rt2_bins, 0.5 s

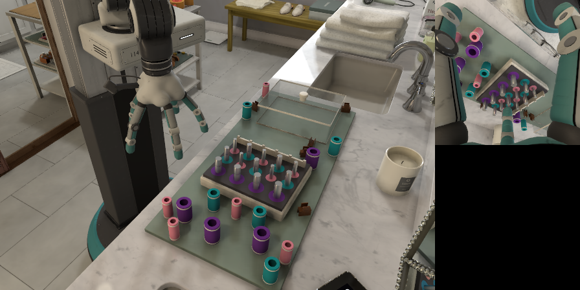R 429 -153 210, 0 0 -100, 0 100 0, 158, tips 0 -90 147, 85 -28 147, 53 73 147, -53 73 147, -85 -28 147. Base. Camera 970 -501 672, -57 54 -62, 69 73 0

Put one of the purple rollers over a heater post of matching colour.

0 128 128 113 128 128 128 0 128 128 128 128 128 128 128 128 128 128 128 128 128 128 128 128 128 128
